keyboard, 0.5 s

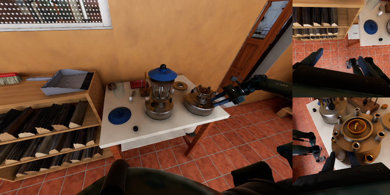R 408 398 433, -71 70 8, 11 0 99, 38. L -437 201 110, 1 91 42, 100 0 -3, 110. Base. Camera 492, 0 64 77, 100 0 0

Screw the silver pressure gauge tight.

R> x21
